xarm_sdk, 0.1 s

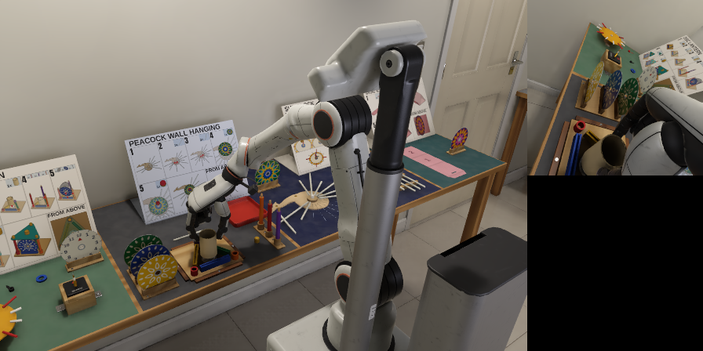R 575 138 99, 1 0 -100, 34 94 0, 28, tips 22 32 176, 22 100 178, 9 64 89, -15 61 80, -31 59 72. Base. Camera -440 625 923, 73 -49 -48, -55 -84 2
arm.set_servo_cartesian([575.2, 137.7, 99.1, 179.8, 0.7, 159.9])
arm.set_gripper_position(177)
arm.move_thumb(21.5, 32.2, 176.2)
arm.move_index(21.8, 99.6, 178.1)
arm.move_middle(8.8, 64.2, 89.1)
arm.move_ring(-14.6, 60.8, 79.7)
arm.move_little(-31.1, 59.1, 72.4)
base.move(0.0, 0.0, 0.0)

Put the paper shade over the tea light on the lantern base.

arm.set_servo_cartesian([576.0, 136.1, 90.1, 179.3, 0.8, 159.8])
arm.set_gripper_position(81)
arm.move_thumb(22.3, 41.3, 175.1)
arm.move_index(23.0, 89.4, 176.1)
arm.move_middle(8.8, 64.2, 89.0)
arm.move_ring(-14.9, 61.3, 79.4)
arm.move_little(-30.5, 59.0, 72.4)
